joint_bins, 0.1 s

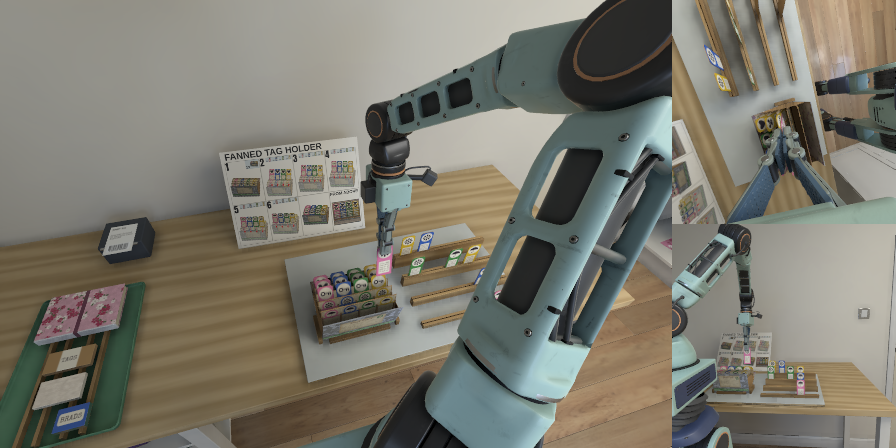R joints 57 36 56 109 -34 64 -75, 427 -113 242, -17 -1 -99, -99 0 17, 0. Torso joints 445. Base. Head -15 45. Camera -1 114 784, 68 -18 -71, -26 -97 0

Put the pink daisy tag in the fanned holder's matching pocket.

118 128 128 130 131 128 138 0 128 128 128 128 128 128
